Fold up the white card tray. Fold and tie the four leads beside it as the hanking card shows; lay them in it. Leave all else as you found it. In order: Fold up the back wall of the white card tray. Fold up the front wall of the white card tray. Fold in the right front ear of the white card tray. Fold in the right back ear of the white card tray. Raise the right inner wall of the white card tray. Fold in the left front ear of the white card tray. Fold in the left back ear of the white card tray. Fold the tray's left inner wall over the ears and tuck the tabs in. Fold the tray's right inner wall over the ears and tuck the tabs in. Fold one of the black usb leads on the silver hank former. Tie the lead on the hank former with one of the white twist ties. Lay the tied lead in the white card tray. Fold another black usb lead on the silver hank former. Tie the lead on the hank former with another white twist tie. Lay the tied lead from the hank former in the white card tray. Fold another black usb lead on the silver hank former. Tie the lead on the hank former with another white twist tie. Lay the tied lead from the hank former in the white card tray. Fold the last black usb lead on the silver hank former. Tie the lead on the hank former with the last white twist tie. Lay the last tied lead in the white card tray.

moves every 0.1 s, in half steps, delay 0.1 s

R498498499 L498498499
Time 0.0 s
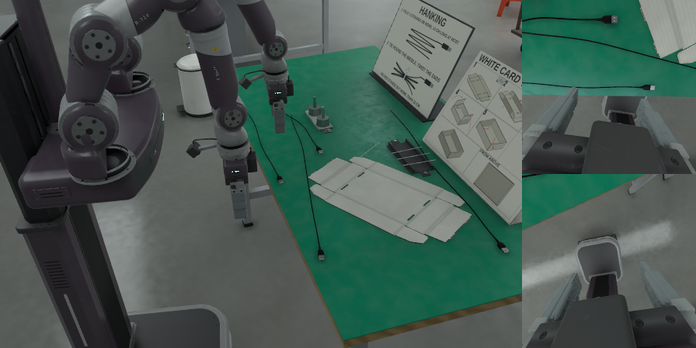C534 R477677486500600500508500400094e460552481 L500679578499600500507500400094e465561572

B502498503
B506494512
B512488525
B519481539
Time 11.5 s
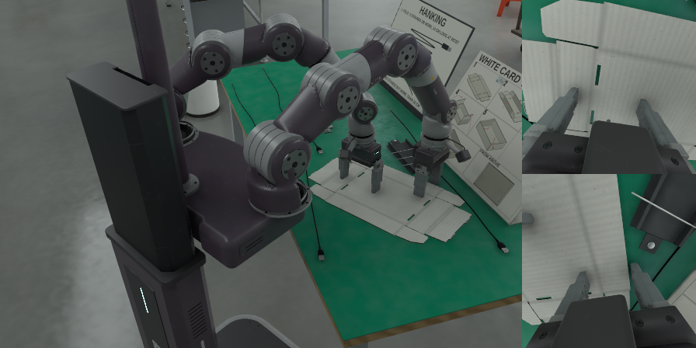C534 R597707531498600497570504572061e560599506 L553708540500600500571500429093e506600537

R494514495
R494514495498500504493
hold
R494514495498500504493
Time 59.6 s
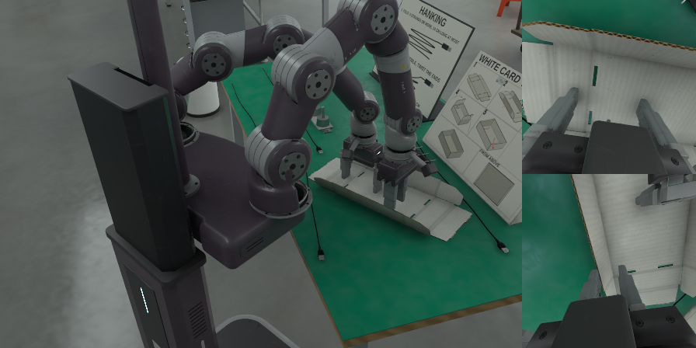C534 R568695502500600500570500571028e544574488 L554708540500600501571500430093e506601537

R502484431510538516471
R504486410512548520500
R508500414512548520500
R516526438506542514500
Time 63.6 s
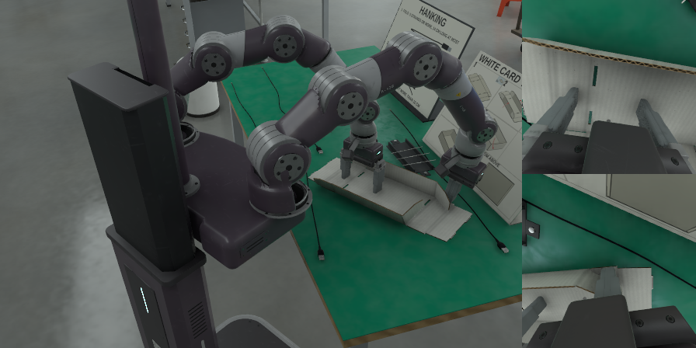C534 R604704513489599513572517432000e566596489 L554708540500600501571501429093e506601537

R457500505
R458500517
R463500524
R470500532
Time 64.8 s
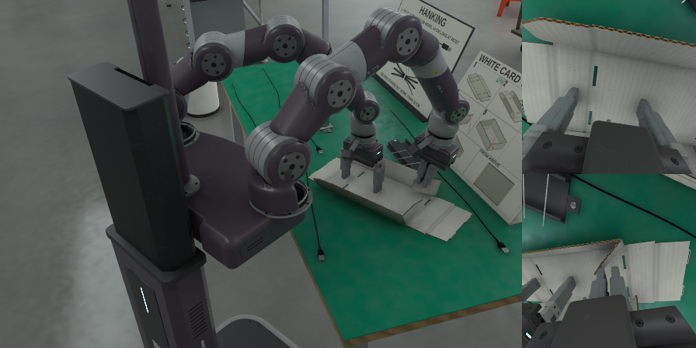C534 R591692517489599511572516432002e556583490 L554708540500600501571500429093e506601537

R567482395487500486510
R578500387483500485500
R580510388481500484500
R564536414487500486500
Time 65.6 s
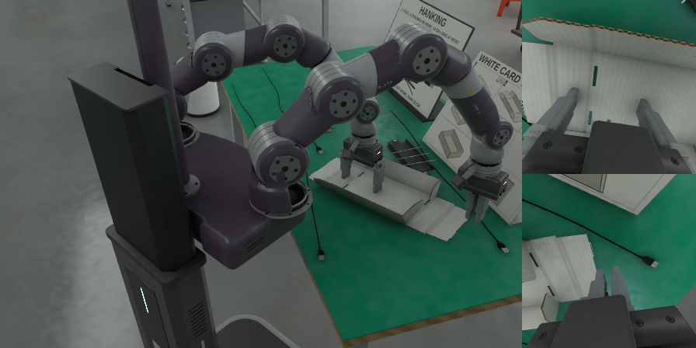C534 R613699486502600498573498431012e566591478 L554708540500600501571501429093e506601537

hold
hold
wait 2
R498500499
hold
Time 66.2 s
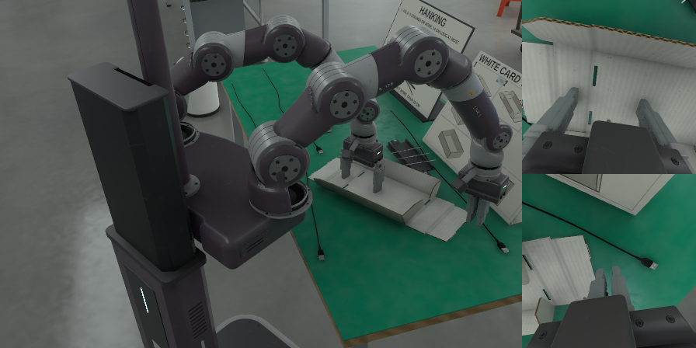C534 R613699486502600497573496431012e566591478 L554708540500600501571501429093e506601537

hold
R496524500
R491548500
R490548502
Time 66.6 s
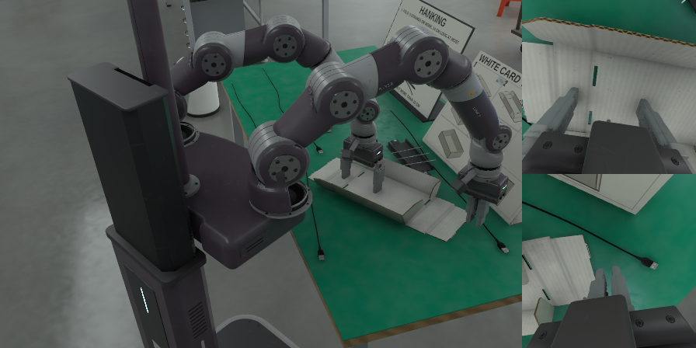C534 R612703486502600497573497431012e567594478 L554708540500600501571500429093e506601537

R493530505
R486514513
R479504519
R483496516
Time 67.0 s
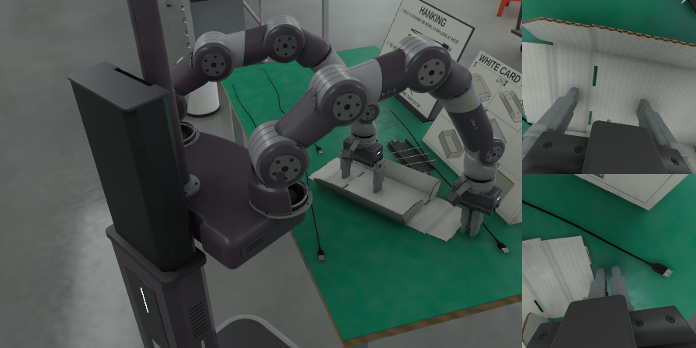C534 R609708488503600497573496431010e567595480 L554708540500600501571501429093e506601537

R490486511
R491480509
R490478511
R489476512
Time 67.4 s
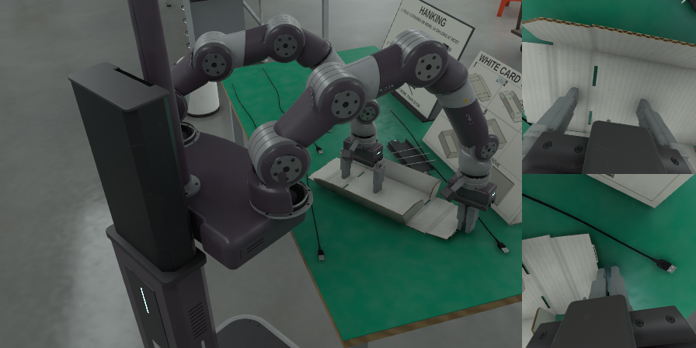C534 R608704488503600497573495431009e565592480 L554708540500600501571501429093e506601537

R489476512
R485476517
R485480517
R498492504
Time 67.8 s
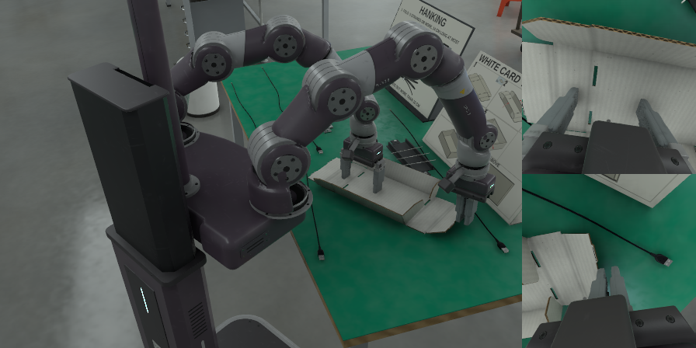C534 R607700490503600496573495431009e563588481 L554708540500600501571501429093e506601537

R516508486
R524528479
R522538480
R510538489
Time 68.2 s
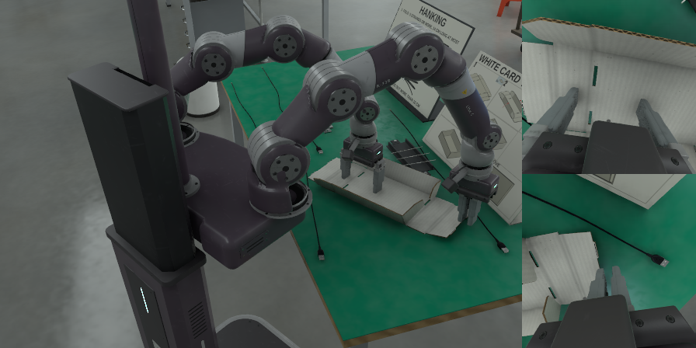C534 R610704487502600497573497432012e566593479 L554708540500600501571500429093e506601537

R500528500
R491516509
R489502512
R489486512
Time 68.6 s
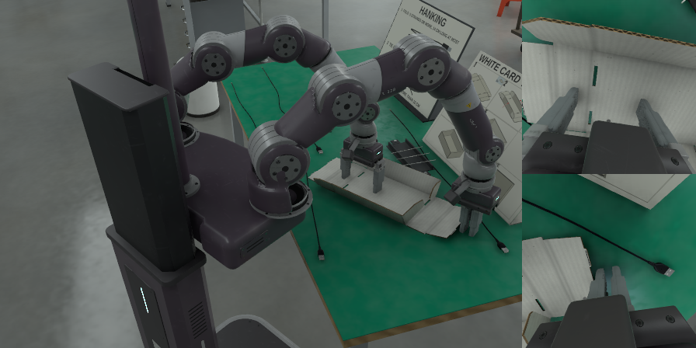C534 R609708488502600497573496431012e567595480 L554708540500600501571501429093e506601537

R492474512
R489468512
R488468514
R490480511
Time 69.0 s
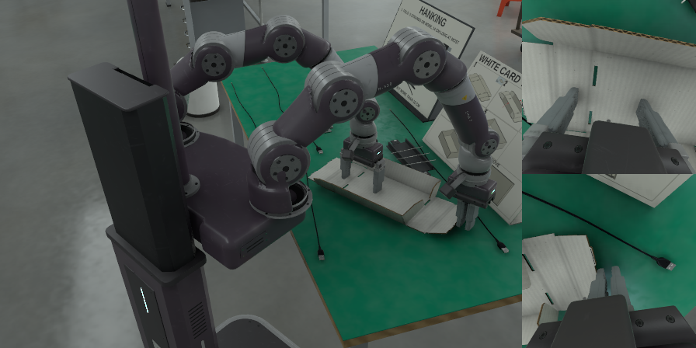C534 R608703489503600497573496431011e564590480 L554708540500600501571501429093e506601537

hold
R498500504
hold
R498498504
R492490512e497488505
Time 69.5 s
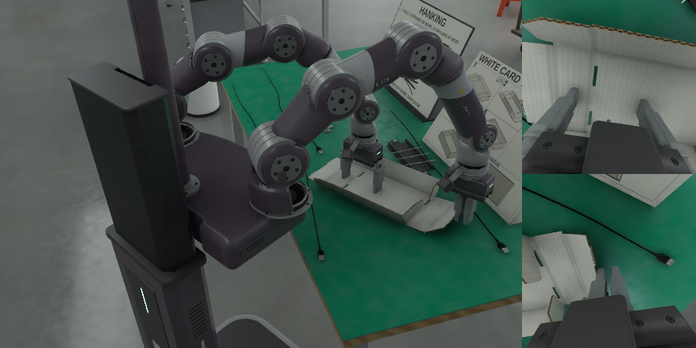C534 R607701490503600497573496431011e564589480 L554708540500600501571501429093e506601537

R485482517e491480509
R480482521e486480511
R479490523e487488512
R481510519e496502512
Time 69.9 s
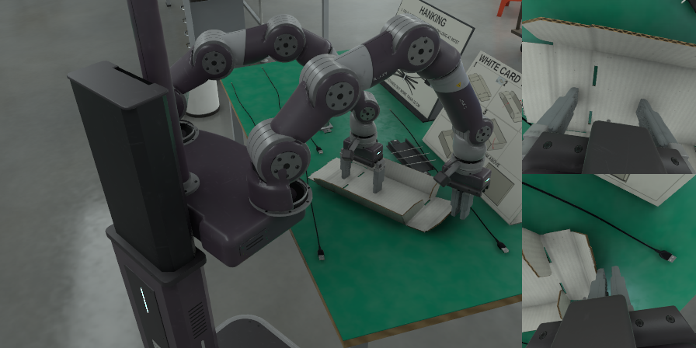C534 R604698492503600497573496431011e561586482 L554708540500600501571501429093e507600537

R485528517e505514512
R486532515e507518513
R485520512e502510510
R485496512e492494507
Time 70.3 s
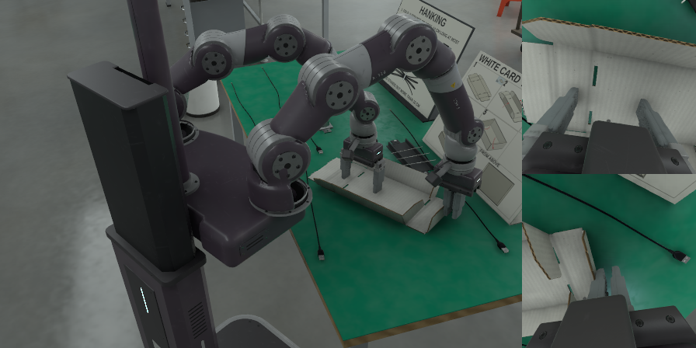C534 R601702496503600497573496431011e562588485 L554708540500600501571501429093e507600537

R484474514e483478507
R479464519e478470507
R473464527
R468472531
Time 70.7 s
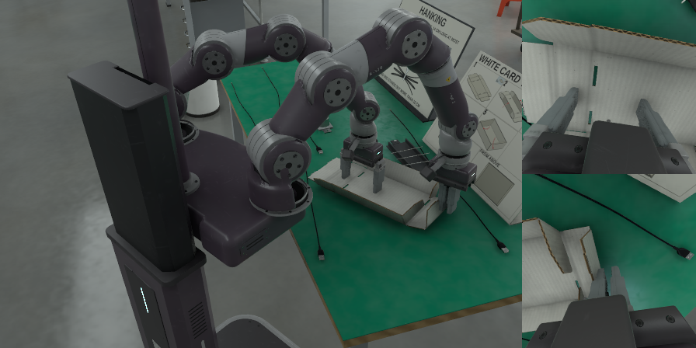C534 R597696499503600497573496431011e557582486 L554708540500600501571501429093e507600537

R468478531
R470486527
R474492525
R478500520
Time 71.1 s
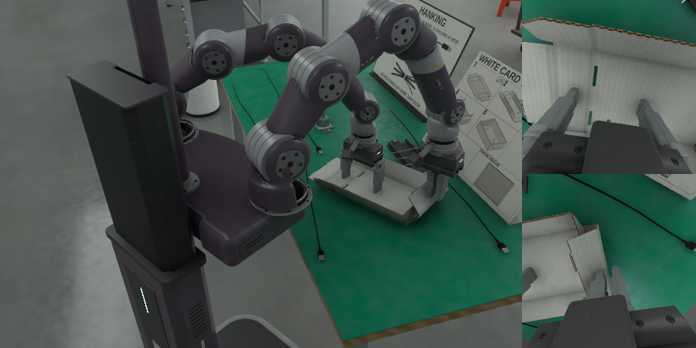C534 R592692504503600497573496431011e553579489 L554708540500600501571501429093e507600537

R482500518
R482488518
R482474518
R482464518
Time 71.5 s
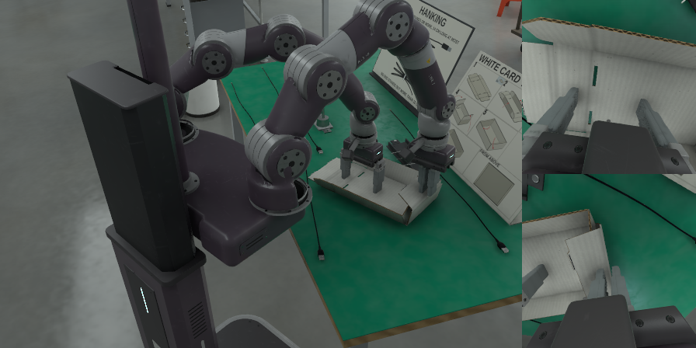C534 R588690508503600497573496431011e550576490 L554708540500600501571501429093e507600537

R481462519502496501515
R473466527503470504500
R469474534504440506517
R475486527502420505500
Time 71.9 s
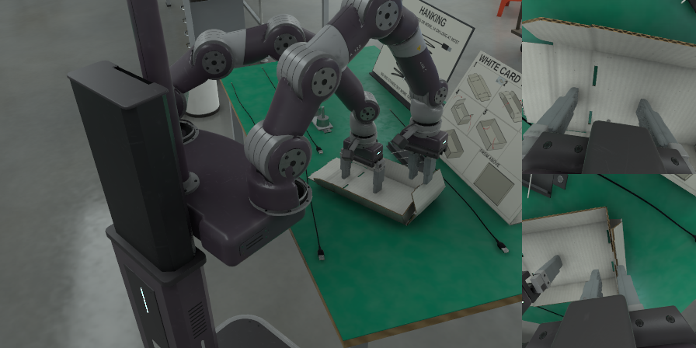C534 R583683512502600499582498442039e544572491 L554708540500600501571501429093e507600537

R486496515503414504515
R492504507501412503500
R495506504502412501515
R498506504500412500500
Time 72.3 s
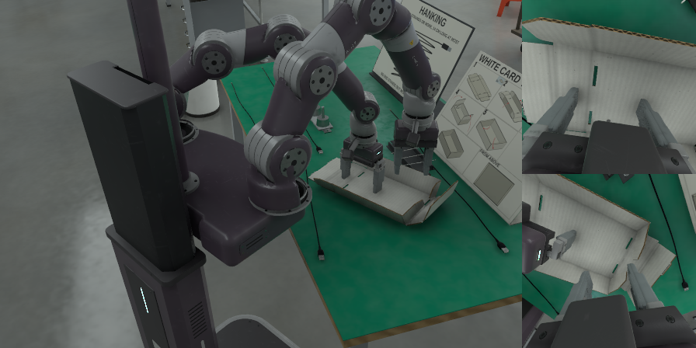C534 R580682515500600500600500501070e543572492 L554708540500600501571500429093e507600537

R499508502500410500516
R499508502500410500500
R499508502502416501500
R499506502500448500500
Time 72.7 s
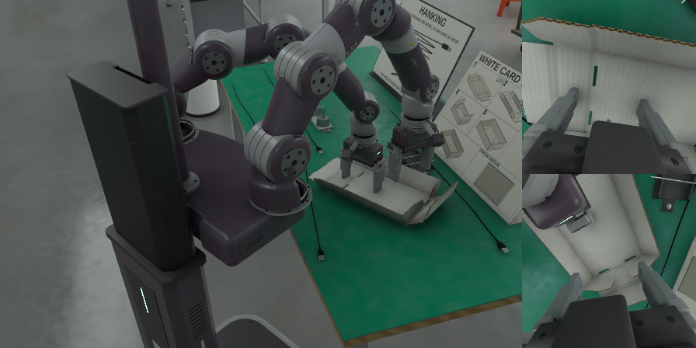C534 R580684516500600500575500566088e544572492 L554708540500600501571500429093e507600537

R500502500500480500500
hold
hold
R502540501 L490506502500500500500
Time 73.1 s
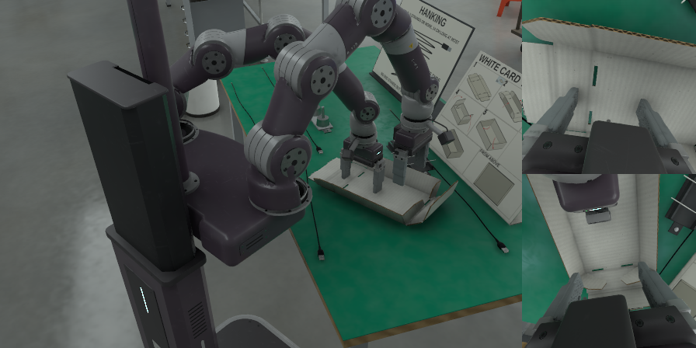C534 R580684516500600500569500573088e544573492 L554708540500600501571500429093e507600537

R502580501 L486482502498498499492
R502600501 L478446495494498495500
R498592499 L466412483490500488500e446418499
R496566500e532548521 L435424464488500487492e432416492
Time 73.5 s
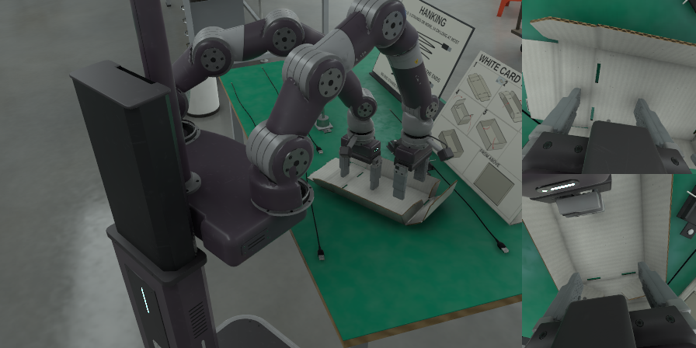C534 R581700516499600499569501573088e552585497 L552702540503600498572496431085e501590537

R496538500 L407450450489500490500
R498524499 L389474441491500491492
R498524499 L383496440490500493500
R498522499 L406532468493500496492
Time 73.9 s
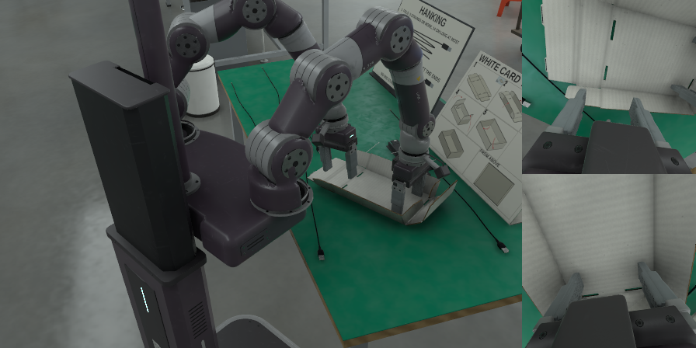C534 R580707516500600500569500573087e555588499 L532692529511599491571486431069e486576533

L442564504
L487568538497502501492
L521548556
L531524554500500500492
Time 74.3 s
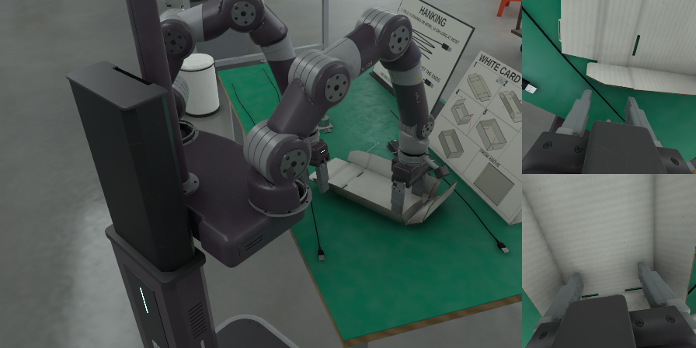C534 R580707516500600500569500573087e555588499 L523703531513598488570482431053e488584537

L530510547
L530502538502498501492
L535500532
L543500522500500500492
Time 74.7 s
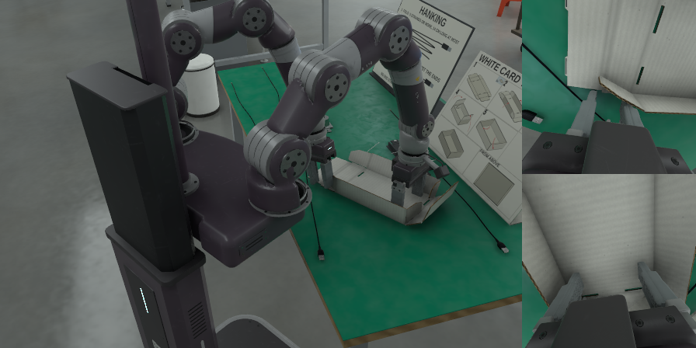C534 R581707516500600500569500572087e555588499 L529705540512599488571483431038e491587542

L547500513
L546498501501500498492
L545498492
L540500483500500500492
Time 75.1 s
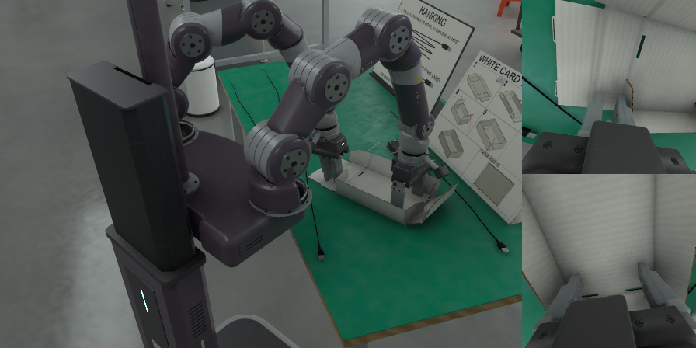C534 R581707516500600500569500572087e555588499 L538705542512598488570483431021e495590542

L538500474
L531500466500498500495
L523500460
L513500457501500498497
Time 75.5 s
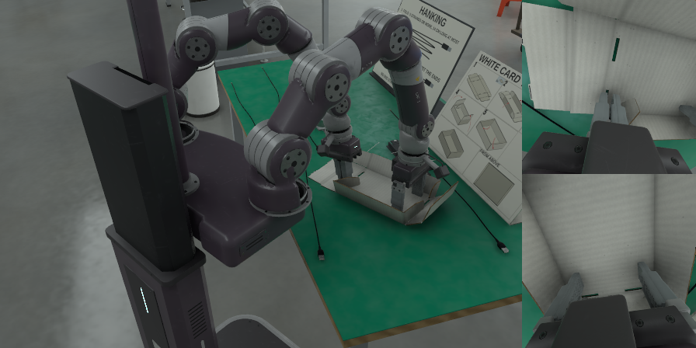C534 R581707516500600500569500572087e555588499 L545705536512599488571483432006e498592538

L504494462
L503468490
L510442523
L523438557
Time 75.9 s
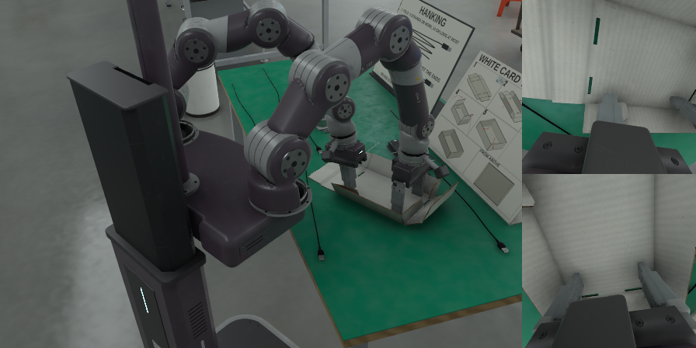C534 R581707516500600500569500572087e555588499 L546701531513599489571483431000e496588536

L535450581498500499500
L554470609500500496500
L569486632503500495500
L575496642503500495500
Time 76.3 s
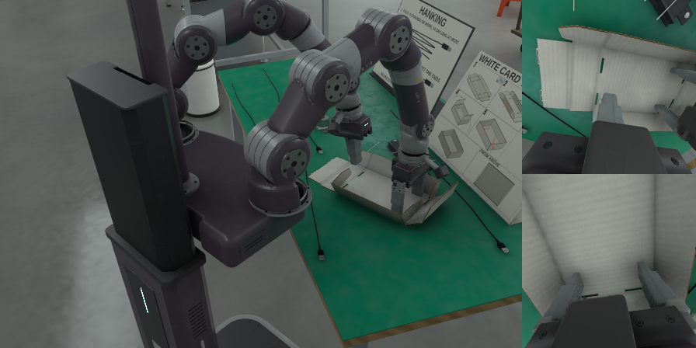C534 R581707516500600500569500572087e555588499 L555692550515598488570481431000e497589548

L570504635503500495500
L537538591503500499500
L501570538500500504500
L471570492499500506500
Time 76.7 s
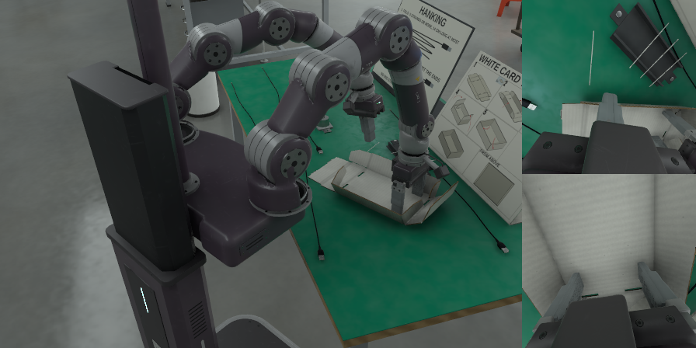C534 R581707516500600500569500572087e554588499 L565696573516598489570481431000e503603559

L454550467499500506500
L451524464
L457512469
L465504471
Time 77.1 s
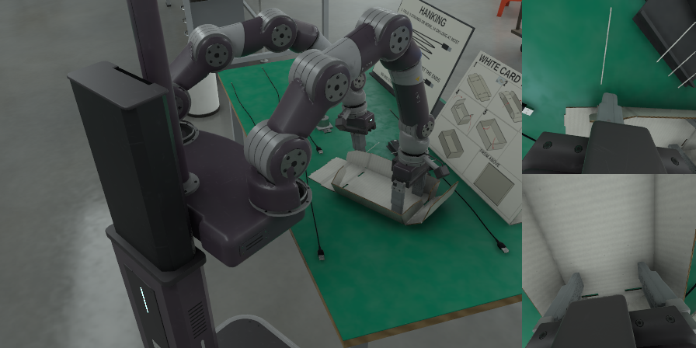C534 R581707516500600500569500572087e555588499 L556705567513598488570482431000e501600557

L473502466
L482502461
L491502457
L500500455
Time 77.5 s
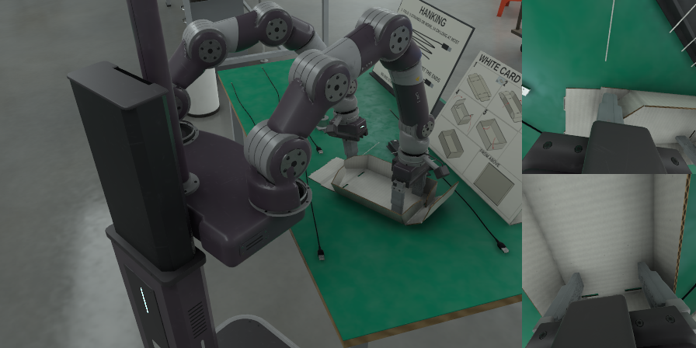C534 R581707516500600500569500572087e555588499 L551705560513598488571483431000e500597552

L509500455
L520500461
L529500465
L534500473
